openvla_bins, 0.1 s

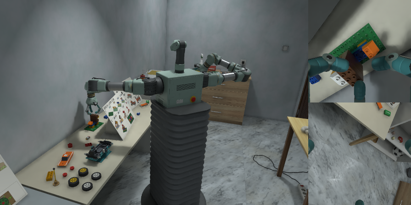R 365 -218 1949, -50 62 60, 32 -51 80, 142, tips 0 -82 147, 71 41 147, -71 41 147. L -510 91 1820, -2 93 37, -44 32 -84, 37, tips 0 28 134, 22 -13 133, -22 -13 133. Base. Camera 901, 2 -93 -37

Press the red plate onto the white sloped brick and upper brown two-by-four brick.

128 128 128 128 128 128 255 128 128 128 128 128 128 128 128 128 129 138 113 128 138 132 86 128 128 128 128 128 128 128 128 128 128 128 128
